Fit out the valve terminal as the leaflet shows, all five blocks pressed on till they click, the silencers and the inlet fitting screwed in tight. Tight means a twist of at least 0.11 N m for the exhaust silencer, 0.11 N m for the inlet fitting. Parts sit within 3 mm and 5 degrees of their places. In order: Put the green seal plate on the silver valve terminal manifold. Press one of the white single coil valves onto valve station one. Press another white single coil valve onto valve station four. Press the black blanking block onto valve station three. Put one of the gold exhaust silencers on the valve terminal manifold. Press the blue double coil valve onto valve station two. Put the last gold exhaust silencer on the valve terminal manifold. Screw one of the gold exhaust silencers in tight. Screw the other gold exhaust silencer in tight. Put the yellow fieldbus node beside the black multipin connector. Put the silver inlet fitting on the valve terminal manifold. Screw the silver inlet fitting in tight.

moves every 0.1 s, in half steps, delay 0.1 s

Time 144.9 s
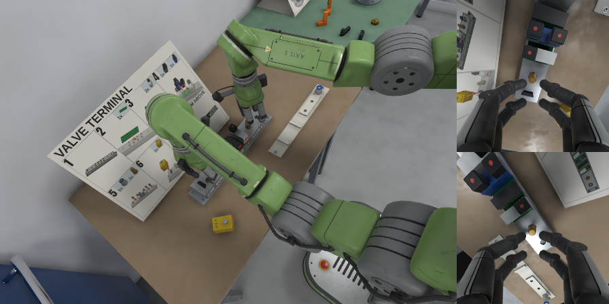C559 R492652368500600500464500593020t518482646i518518647m482518647r482482646e566594346 L457651326500600500592500462020t518518646i518482647m482482647r482518646e515617282

R502526500500498502500 L502526498
R502512500 L502512500
L502504500
R504502499 L504502499
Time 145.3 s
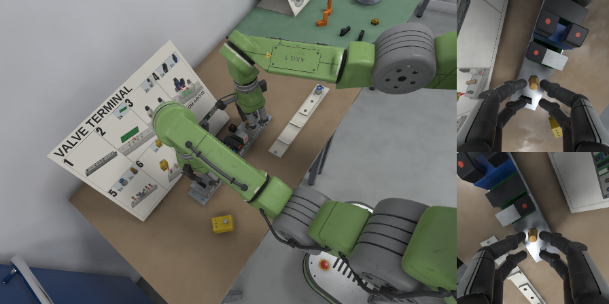C559 R492657368500600500459500591020t518482646i518518647m482518647r482482646e566594346 L457657326500600500595500468020t518518646i518482647m482482647r482518646e515620282

hold
hold
hold
Rt500504500i500495500m500495500r500505500 Lt500496500i500505500m500505500r500495500
L504498497
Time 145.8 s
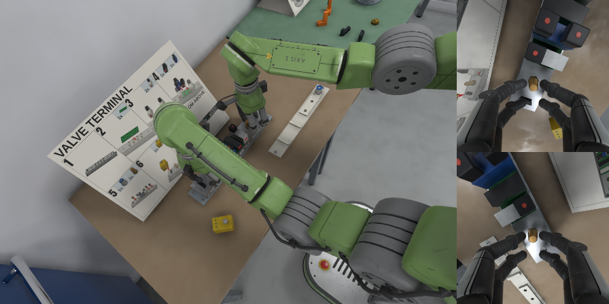C559 R492658368500600500459500591020t518482646i518518647m482518647r482482646e566594346 L457658326500600500594500467020t518518646i518482647m482482647r482518646e516621282

Rt500504500i500494500m500495500 Lt500496500i500506500m500505500r500495500
Rt500504501i500497500m500495500r500505500 Lt500496500i500501500m500505500r500495500
Rt500502500i500499499m500495500r500505500 Lt500501500m500505500r500495500
Rt500499500m500495500r500505500 L502498498t500501500m500505500r500495500
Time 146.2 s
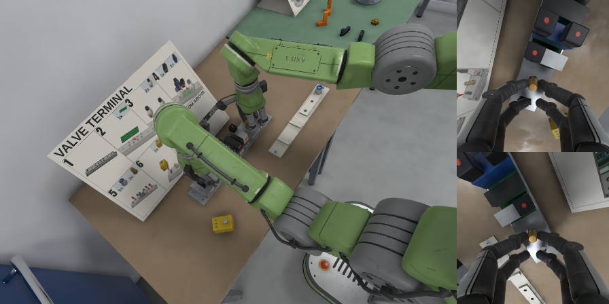C559 R492658368500600500459500591012t518486647i518514647m482512647r482488647e566594346 L458658326500600500594500467013t518514647i518485647m482488647r482512647e516621282

R504500499500502500500m500495500r500505500 L502498498500502500500m500505500r500495500
Rm500495500r500505500 Lm500505500r500495500
Rt500501500m500499500r500501500 Lt500494498i500510496m500508496r500492497
Rt500515494i500480491m500482490r500518490 Lt500480491i500529485m500526484r500475485
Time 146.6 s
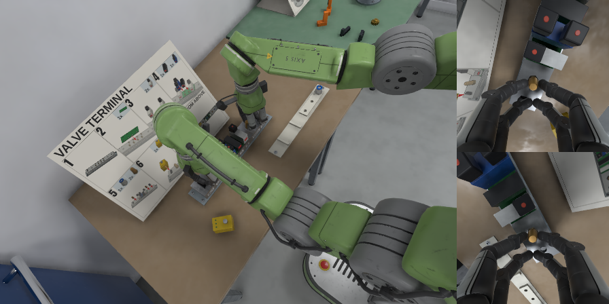C559 R492658368500600500460500592014t518485647i518515647m482507647r482493647e566595346 L457658326500600500594500467014t518515647i518485647m482493647r482507647e516621282

Rt500527486i500463478m500465475r500534476 Lt500469482i500543470m500539469r500461469
R502498500500506500500t500534478i500454465m500457463r500543463 L502496500500508500500t500467479i500547464m500542464r500458464
R503496496500534500500r500541465 L498496502500538500500i500547464
R505496489500566500500i500455466r500542466 L493496507500570500500t500470482i500545468m500539469r500461469
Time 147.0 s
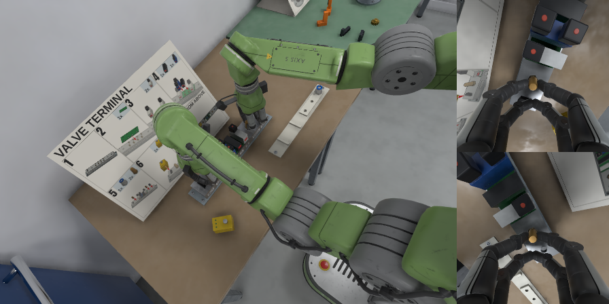C559 R492658368500600500461500592008t518488646i518512646m482504645r482495645e566595346 L457658326500600500594500465008t518512646i518487646m482496645r482505645e516621282

R504496487500584500500r500541466 L491496509500590502500t500476487i500538476m500533477r500467477
R502496486500588500500 L493496511502596500500t499475486i500538475m500534476r500466476
R500496486500588502500 L496496513502596500500t499474485i500539474m500535475r500465475
R500496488500584502500 L498496512500590500500t499472483i500541471m500537472r500463472
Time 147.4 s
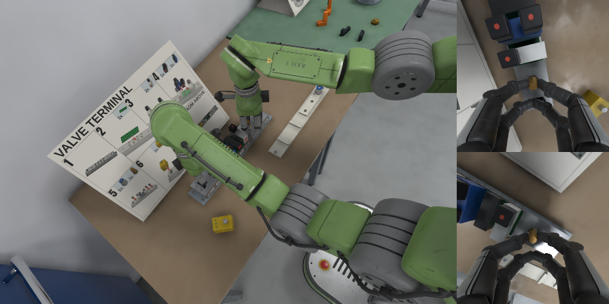C559 R492658365500600500520500598008t517489646i518513646m482504645r482496645e567597345 L455658327500600500553500415008t520512646i518488646m482495645r482505645e514619283

R501496492500556500500 L501496508500560502500t498469480i500545467m500540467r500460467
L504496503500526500500t497468479i500546464m500542465r500458465
Li501546465
Li501546465
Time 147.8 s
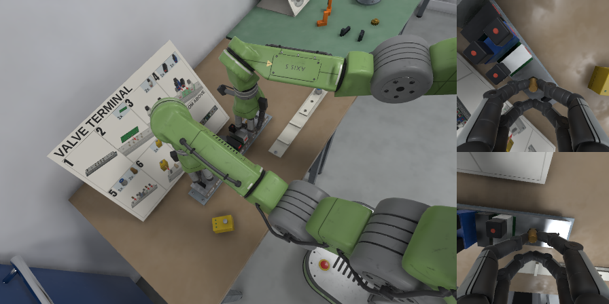C559 R491658364500600500549500587007t516489645i518512646m482504645r482496645e566599344 L455658329500600500521500402007t520512645i518488646m482496645r482505645e514617284

hold
R504498499500502502500
Rt503532479i499455466m500458465
Ri498455466
Rt502525486i499464477m500466476r500533477 Lt499475486i501537476m500534476r500466476
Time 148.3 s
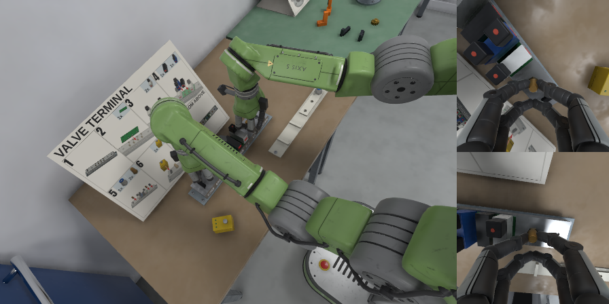C559 R491658364500600500549500587008t516489646i518512646m482504645r482495645e567599344 L455658329500600500521500402007t519512645i518489646m482496645r482505645e514617284

R504496499500500500500t501509496i499486494m500487494r500513494 L499496496500498502500t500491496i500514494m500513494r500487494
R504496501500492500500t500499500i500500501m500501500r500500501 L499496496500490502500t500501500i500500501m500500501r500500501
R505498505500458500500t500499500i500501500r500499500 L503496490500452500500t500501500i500499500m500499500r500501500
R506498511500420500500t500499499i500502499m500501499r500499499 L506498485500414500500t500501500i500499500m500499499r500501499
R506500515500398500500t500499499i500502499m500501499r500499499 L510500483500392500500t500501500i500499499m500499499r500501499
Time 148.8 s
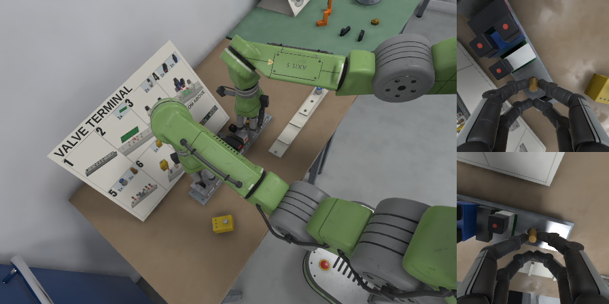C559 R492658365500600500531500595013t516486646i518514647m482507646r482493646e567599344 L455658328500600500541500409012t519514646i518486647m482493646r482507646e514618283

R502498516500402500500 L512498486500396500500
R501498510500436500500 L509498493500432500500
Ri500499500 L506498497500472500500t500499499
R504500499500496500500i500498500 Lt500498499i500501499
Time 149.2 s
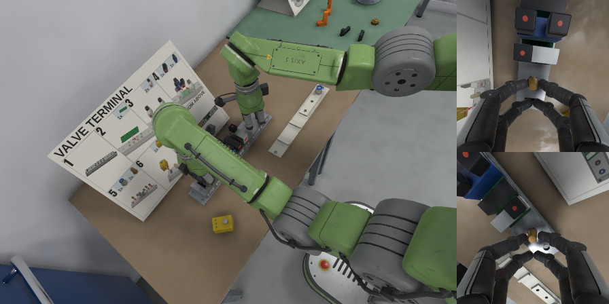C559 R492658367500600500476500597015t516485645i518516646m482508645r482493645e566596346 L457658326500600500585501447014t519515646i518485646m482492645r482508646e515620282

Li500501500
Lt500498500
hold
Lt499498500
hold
Rt503502502i500502501m500498502r500502502 Lt499502501i500499500m500502501r500497501
hold
Rt502503501m500497501r500503501 Lm500503501
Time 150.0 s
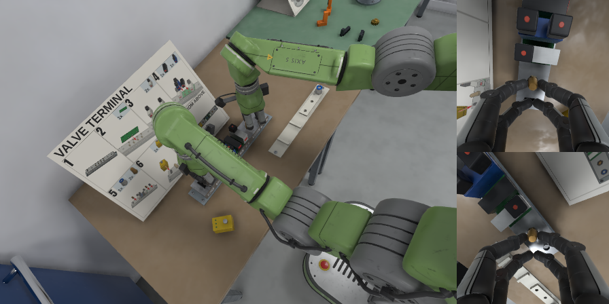C559 R492658367500600500476500597014t516485646i518515646m482508646r482493646e566596346 L457658326500600500585500448013t519514646i518485647m482492646r482508646e515620282

Rt501506497i500491497m500492496r500508496 Lt500493498i500510497m500508496r500492496
Rt500520490i500472486m500473483r500527483 Lt500479490i500529485m500527483r500473483
Rt500530481i500458472m500460468r500540468 Lt500499500i500499500m500502500r500497500
Rt500533478i500456467m500457463r500543463 Lt500488494i500518492m500519490r500481490
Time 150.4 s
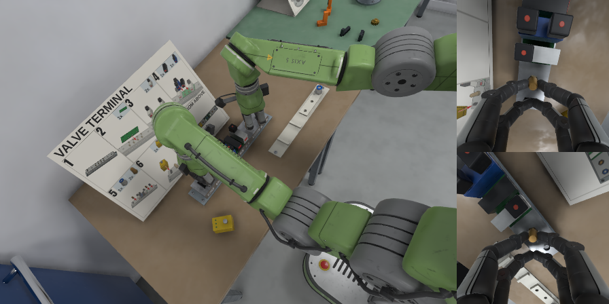C559 R492658367500600500476500597009t519488646i518512645m482505645r482496645e566596346 L457658326500600500585500448010t518513646i518487646m482495646r482506646e515620282

Rt500533478i500456467 Lt500475486i500534479m500535476r500465475
Rm500458465 Lt500467478i500545466m500545461r500455461
Lt500468479i500544467m500544462r500456462
hold
Lm500543463
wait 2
L502498500500502500500
hold
R502496500500502502500
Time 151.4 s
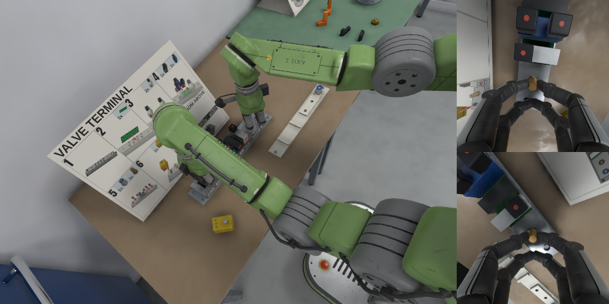C559 R492658367500600500476500597008t519489645i518512645m482505645r482496645e566596346 L457658326500600500585500447008t518511645i518487645m482496646r482505646e515620282

hold
R502496500500502500500
L502496500500502500500
R504496497500518500500 L500496502500518500500
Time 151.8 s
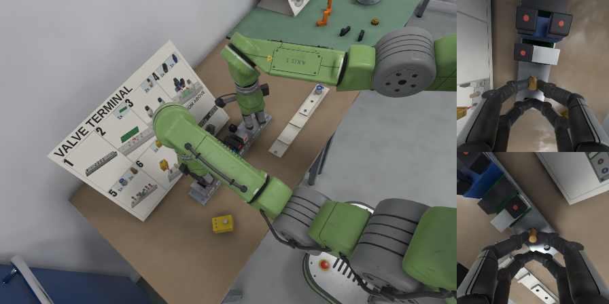C559 R492658367500600500477500597008t519489645i518512645m482505645r482496645e567596345 L457658326500600500585500447008t518511645i518487645m482496646r482505646e515620282

R503496492500546502500 L497498504500546500500
R502496488500570502500 L495496507500570500500
R502496488500580500500 L495496511500582500500
R503496490498566500500 L497498510500568500500
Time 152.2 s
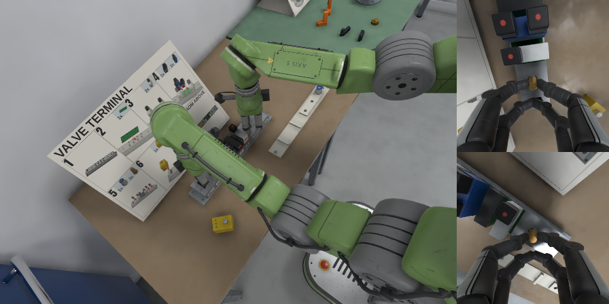C559 R492658365500600500511500599008t516489645i518513645m482505645r482496645e567597345 L455658327500600500562500421008t520511645i518487645m482496646r482505646e515619282

R501496494500536502500 L503498506500536500500
hold
hold
hold
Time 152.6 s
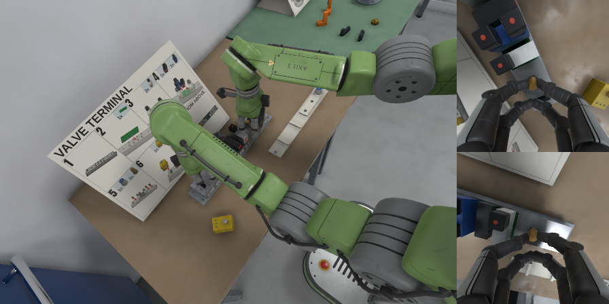C559 R492658364500600500534500594007t516489645i518512645m482505645r482496645e567599344 L455658328500600500542500409008t520511645i518488645m482496646r482505646e514618283

Rt502517492i500474487m500475486r500525485 Lt499483492i500525487m500525485r500474485
Rt500499500i500499500m500499500r500501500 L504498499500502500500t500501500i500501500m500501500r500499500
Ri500501500m500501500r500499500 Li500499500m500499500r500501500
Rt500499500i500501500r500499500 Lt500501500i500499500m500499500r500501500
Rt500499499i500501499m500501499r500499499 Lt500501499i500499499m500499499r500501499
Rt500498499i500501499m500502499r500498499 L502498500t500502499i500499499m500498499r500502499
Rt501491500i500509500m500512500r500488500 Lt499510500i500491500m500488500r500512500
